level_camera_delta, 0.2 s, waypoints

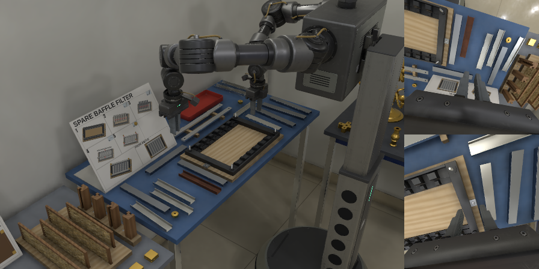R 237 998 1750, 1 100 -1, 66 0 75, 38. L -107 851 1357, 0 100 0, -60 0 -80, 14. Base. Camera 1949, -1 54 84, 100 1 0

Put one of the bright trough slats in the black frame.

R528520540501504501500 L500500500
